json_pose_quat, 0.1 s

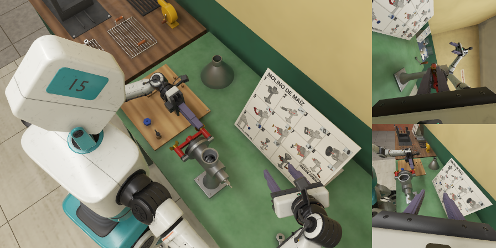R 341 -468 1157, 49 59 -64, 77 -64 0, 60. L 386 -138 1000, -25 -97 -1, -6 1 100, 16. Base. Camera -42 -536 2096, 33 36 -88, 62 -78 -9
{"right": {"position": [0.341, -0.468, 1.157], "rotation": [0.181, -0.821, -0.384, -0.383], "gripper": 0.060}, "left": {"position": [0.386, -0.138, 1.000], "rotation": [0.701, 0.700, -0.113, -0.068], "gripper": 0.016}, "base": [0.000, 0.000, 0.000]}

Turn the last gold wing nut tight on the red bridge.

{"right": {"position": [0.341, -0.468, 1.156]}, "left": {"position": [0.386, -0.138, 0.998], "rotation": [0.703, 0.677, -0.215, 0.038], "gripper": 0.000}}
